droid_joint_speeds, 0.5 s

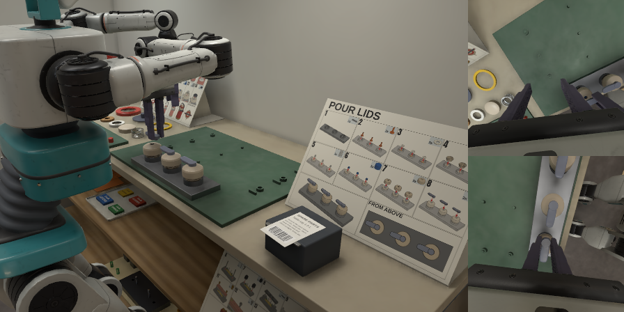R joints 93 -3 -91 90 -86 88 1, 364 96 121, -1 0 -100, -100 -3 1, 21. L joints 103 40 -96 90 100 -92 30, 503 210 183, 0 0 -100, -34 -94 0, 70. Torso joints 306. Base. Camera -210 -927 528, 61 70 -39, 75 -66 -1

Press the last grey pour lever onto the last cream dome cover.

[-0.01, -0.04, -0.01, -0.02, -0.02, -0.02, 0.08, 0.91, 0.00, 0.00, 0.00, 0.00, 0.00, 0.00, 0.00, 0.45, 0.000, 0.000, 0.000, 0.000]
